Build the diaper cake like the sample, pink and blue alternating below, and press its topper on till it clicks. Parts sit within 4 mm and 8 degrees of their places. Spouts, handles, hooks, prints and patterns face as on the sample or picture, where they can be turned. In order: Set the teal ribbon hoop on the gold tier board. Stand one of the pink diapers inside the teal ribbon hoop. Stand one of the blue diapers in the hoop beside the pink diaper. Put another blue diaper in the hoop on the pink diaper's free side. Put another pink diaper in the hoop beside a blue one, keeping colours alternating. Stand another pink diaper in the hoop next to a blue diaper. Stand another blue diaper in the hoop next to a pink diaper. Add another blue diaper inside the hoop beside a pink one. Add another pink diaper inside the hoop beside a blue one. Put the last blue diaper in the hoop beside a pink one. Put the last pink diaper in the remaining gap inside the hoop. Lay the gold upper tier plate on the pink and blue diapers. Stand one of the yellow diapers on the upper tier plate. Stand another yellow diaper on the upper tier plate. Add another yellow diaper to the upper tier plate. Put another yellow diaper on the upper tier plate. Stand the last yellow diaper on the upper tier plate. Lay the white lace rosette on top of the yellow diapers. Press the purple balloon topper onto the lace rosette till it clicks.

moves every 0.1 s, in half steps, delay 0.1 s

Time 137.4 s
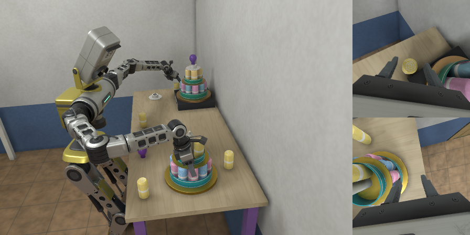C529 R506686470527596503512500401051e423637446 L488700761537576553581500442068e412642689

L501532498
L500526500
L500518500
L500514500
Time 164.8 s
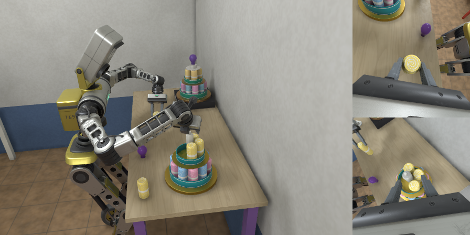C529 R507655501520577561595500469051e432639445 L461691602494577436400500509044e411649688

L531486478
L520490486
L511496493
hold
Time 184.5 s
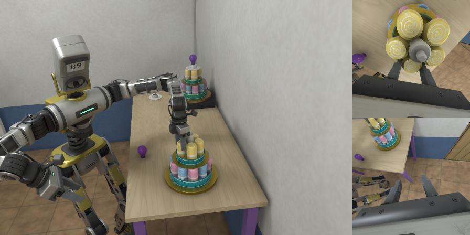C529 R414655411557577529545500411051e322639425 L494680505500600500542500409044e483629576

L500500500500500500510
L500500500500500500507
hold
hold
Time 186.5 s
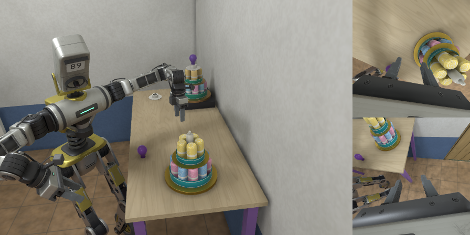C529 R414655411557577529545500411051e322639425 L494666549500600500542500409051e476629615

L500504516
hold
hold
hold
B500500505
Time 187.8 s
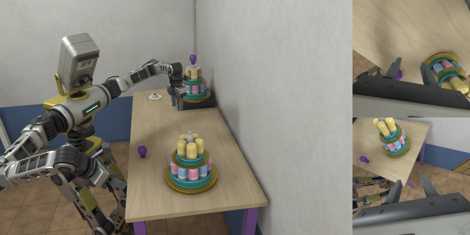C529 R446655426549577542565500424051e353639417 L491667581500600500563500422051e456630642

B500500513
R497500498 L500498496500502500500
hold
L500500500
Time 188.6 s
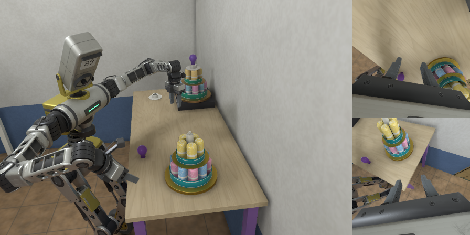C529 R452655430547577544569500428051e360639416 L489667588500600500566500425051e451630646

R498512536 L491510536502494497500
R494518559499498502500 L484514560505490496500
R492524578498498503500 L478520579506488494500
R493530593496498502500 L475524594507486492500
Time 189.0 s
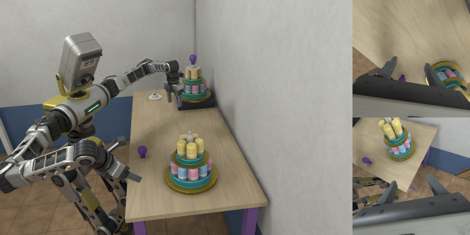C529 R452658437546577544569500428078e358640416 L487669595502600502570500428072e446633651

R492532599496498502500 L473524600508484493500
R491534601498498503500 L472524602510484494500
R492534599498498503500 L472526602510486494500
R492532599498498503500 L472526602508486493500
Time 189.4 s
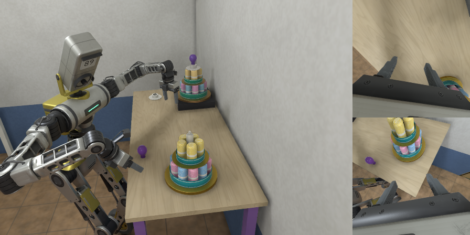C529 R450665458544579543570500429078e359641416 L481674617507599508577500437072e430640662

R491532601498498503500e538498501 L472526602508484493500
R491534601498496503500 L472526602510484494500
R492532599 L472526602510484494500e418504511
R492532599498498503500 L471524603510484494500e414484509
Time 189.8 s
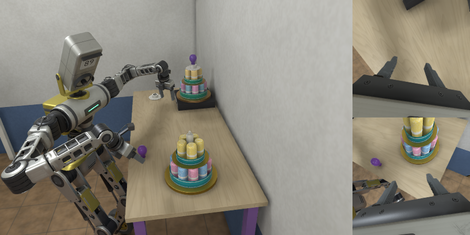C529 R448672481541581542572500430078e368641417 L475680639510598516584500446072e411647667

R491532601496498502500 L471524603512484495500
R491534601496498502500 L472524602512484495500
R492532599498498503500e587500538 L472524602510486494500
R492532599498498503500 L471524603510484494500
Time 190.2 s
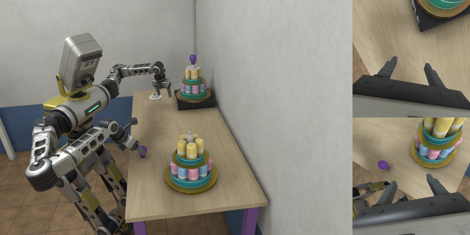C529 R446680503539583540573500431078e385643422 L469685662512596525590500457072e394644668

R492532599 L471524603512484495500e458506492
R491534601498498503500 L470526602511484497500e467508493
R491534601496498502500 L471526601511484497500e473504494
R492534599496498502500 L470526602511484497500e480500495
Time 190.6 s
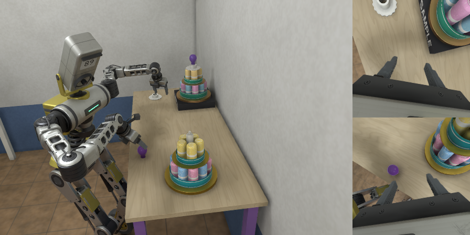C529 R445687525536585539574500433078e405644434 L462691685512593534595500468072e384645667

R491534596 L470524602511484497500e484506496
R492536587499498502500 L470522602511486497500
R493538574499498502500 L471524601511486497500
R496536548499498502500 L471524601513484498500
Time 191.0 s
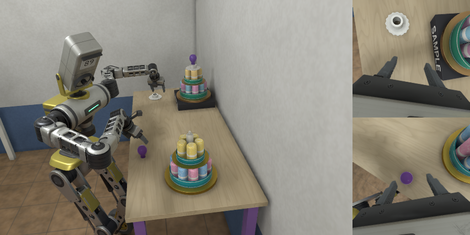C529 R443695546534586538575500433078e421648453 L455696708509590542598500479072e381646666

R498532524 L471524601513484498500e519512504
R500528509 L471524601513484498500
R499522502 L472526599513484498500
R501512498 L474528591512486500500
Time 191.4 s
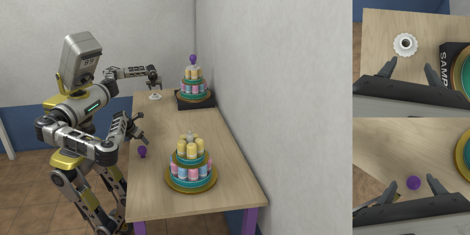C529 R442702553533586538575500434078e424653461 L448702730504586551600500491072e384648666

R501504498 L480530576510488499500
L489532549507492499500
L497530526504496500500
L501526510501498498500e512516500
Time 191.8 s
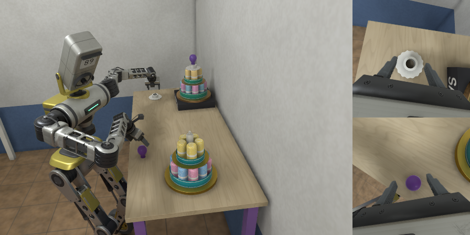C529 R442704553533586538575500434078e424654460 L443709747499582557600501500072e392650667

L502522501e506516501
L501512498
hold
hold
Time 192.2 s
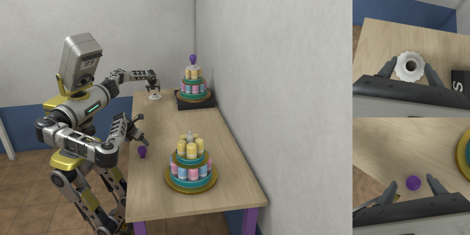C529 R442704553533586538575500434078e424654460 L443713748499582557600500501072e394652667

hold
L504516500
L507532499
L510538499
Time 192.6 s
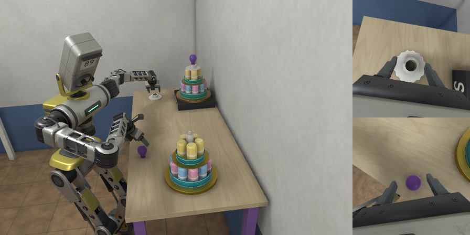C529 R442704553533586538575500434078e424654460 L444716748499582557600500501072e394653667

L504534500502500501500
L500528500
L500520500
L501510498
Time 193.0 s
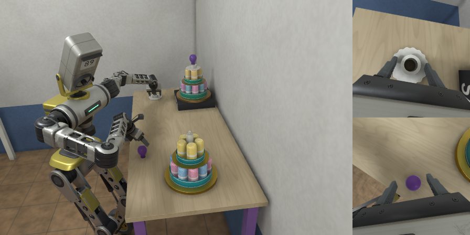C529 R442704553533586538575500434078e424654460 L444723748499582558600500501072e397655667

hold
hold
L499500502500500500474
hold
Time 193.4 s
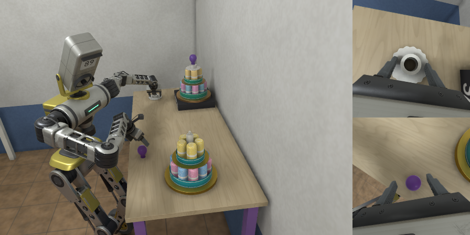C529 R442704553533586538575500434078e424654460 L445723748499582558600500501072e398656667

hold
hold
L501498498
L501484498500500500496
L499468497500502500500
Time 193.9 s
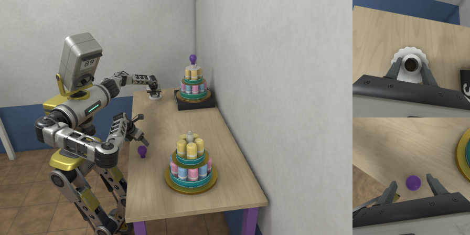C529 R442704553533586538575500434078e424654460 L445723748499582558600500501049e398655667

L508458482498510499500
L519454462500518500500e454486497
L528454438500524500500
L537458418500528500500
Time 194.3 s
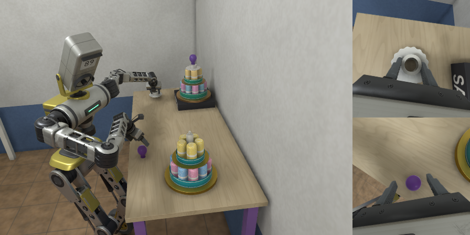C529 R442704553533586538575500434078e424654460 L447715744504582557600500494048e391652667

L542466409500530500500
L544472406500532500500
L544474406499532502500e473494494
L544474406497532501500
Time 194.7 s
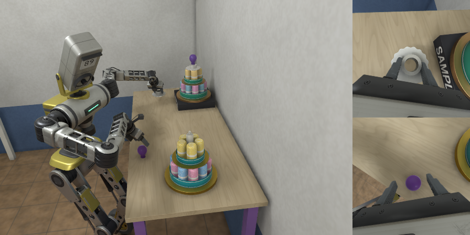C529 R442704553533586538575500434078e424654460 L455707725517581556596500471048e381648666

L545474404498532499500
L544476403500532500500
L544476403500530500500
L544474403498530499500e508496502
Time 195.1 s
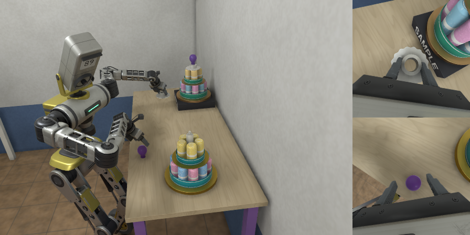C529 R442704553533586538575500434078e424654460 L465701703529581550586500449048e378646665

L543474405497532501500e510500503
L543474405500532500500e516500504
L544474403500532500500e524494507
L544474403500530500500e530496508
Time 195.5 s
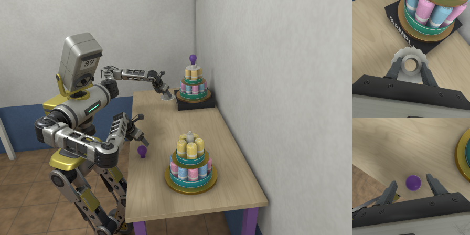C529 R442704553533586538575500434078e424654460 L474695682540582542572500430048e381645666

L541474404499530502500e539496508
L541474404498532499500e543498506
L540474401498532499500e547500506
L537472402500532500500e552496506
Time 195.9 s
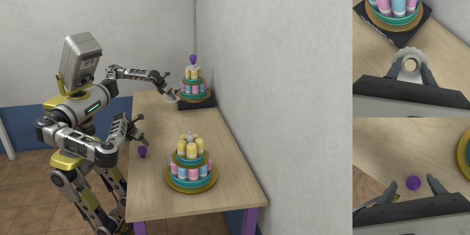C529 R442704553533586538575500434078e424654460 L484689660549582531553500415048e389644667

L534474400500532500500e555498504
L532472399500530500500e561498502
L528472398500530500500
L526472397500532500500
